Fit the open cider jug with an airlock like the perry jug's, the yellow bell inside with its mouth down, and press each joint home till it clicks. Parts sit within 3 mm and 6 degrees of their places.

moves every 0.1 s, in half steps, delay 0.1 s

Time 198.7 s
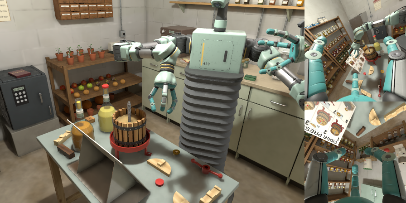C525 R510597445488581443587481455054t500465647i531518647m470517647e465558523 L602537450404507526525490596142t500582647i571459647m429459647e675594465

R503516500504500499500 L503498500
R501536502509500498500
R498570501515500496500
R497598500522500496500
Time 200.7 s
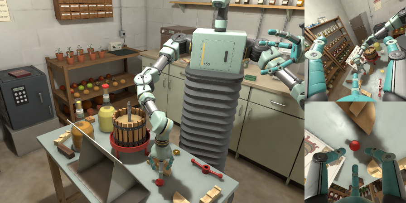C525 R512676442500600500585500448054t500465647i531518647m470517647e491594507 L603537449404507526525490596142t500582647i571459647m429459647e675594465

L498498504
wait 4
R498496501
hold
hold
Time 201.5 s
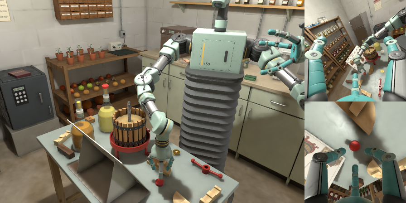C525 R512676443500600500585500448054t500465647i531518647m470517647e491595507 L603538449404507526525490596142t500582647i571459647m429459647e675594465

hold
R498510504
R497524505
R498546507
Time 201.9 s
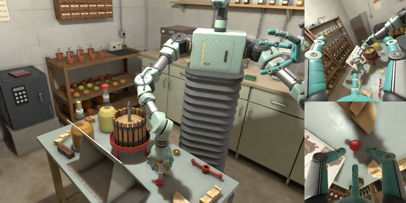C525 R511677442500600500585500448054t500465647i531518647m470517647e491595507 L603538449404507526525490596142t500582647i571459647m429459647e675594465

R497560505502500499500
R498566504
R498564504500500500500
R501552504
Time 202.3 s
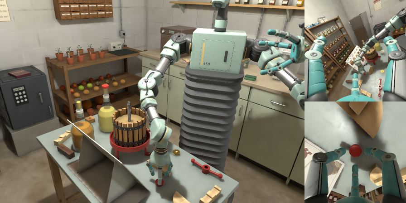C525 R511686443500600501585500447054t500465647i531518647m470517647e496599507 L602538449404507526525490596142t500582647i571459647m429459647e675594465

R499540506
R499524506
hold
hold
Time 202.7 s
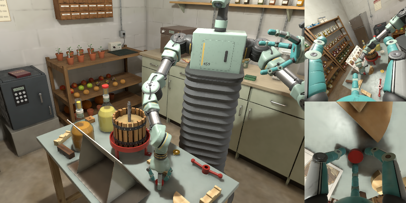C525 R511693443500600500585500448054t500465647i531518647m470517646e501603506 L603537449404507526525490596142t500582647i571459647m429459647e675594465

hold
hold
Rm500501500
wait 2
Rt500506499i496498500m504498500
Rt500505500
Rt500505500
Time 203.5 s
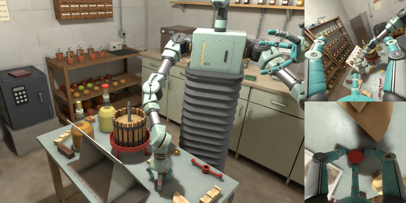C525 R511693443500600500585500448053t500465647i531518646m470517646e501604506 L603538449404507526525490596142t500582647i571459647m429459647e675594465

Rt500504500i496498500m504498500
Rt500505500i496498500m504498500
Rt500505500i496498500
Rt500505500i496498500m504498500
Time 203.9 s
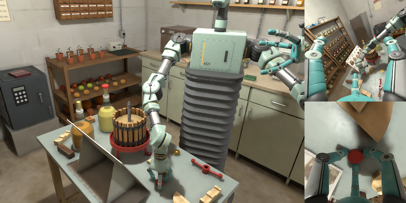C525 R511693443500600500585500448043t500472647i527516646m475515646e501604506 L603537449404507526525490596142t500582647i571459647m429459647e675594465

Rt500505500i496498500
Rt500503500i500499500m501499500
Rt500509496i488492495m512493495
Rt500519491i476485487m524486487
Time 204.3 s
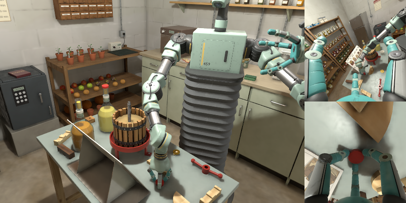C525 R511693443500600500585500447038t500475647i525515647m477514647e501604506 L603537449404507526525490596142t500582647i571459647m429459647e675594465

Rt500526486i467481479m532482479
R501490504i468482480m530483480
R501474504
R498444504
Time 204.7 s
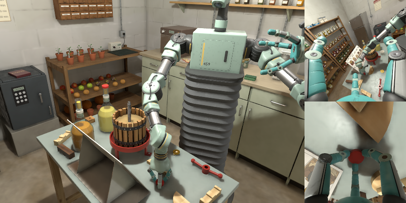C525 R511693443500600500585500448034t500477646i523514646m479512645e501604506 L603538449404507526525490596142t500582647i571459647m429459647e675594465

R492410503498500501500m530483481
R485384507497502502500
R476366511494502505500
R462362517491502507500
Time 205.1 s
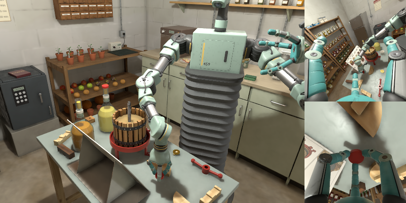C525 R510679443499600499585500447034t500477646i523514646m479512645e493598507 L603537449404507526525490596142t500582647i571459647m429459647e675594465

R450364524486504511500
R435370528483504514500
R425376531480506516500
R415382534478506517500
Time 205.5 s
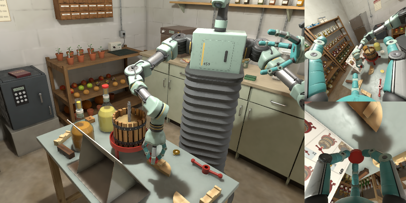C525 R501658446492599491584501445034t500477646i523514646m479512645e479586513 L603537449404507526525490596142t500582647i571459647m429459647e675594465

R410388535475508520500
R407392537473508521500
R406394538473508521500
R403394538473508521500
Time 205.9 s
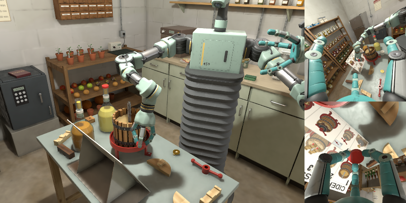C525 R487640450481596477581502442034t500477646i523514646m479512645e466575524 L602537449404507526525490596142t500582647i571459647m429459647e675594465

R404394537473508521500
R404394537472506519500
R404394537472506519500
R401398542474506518500i469481480m530484481
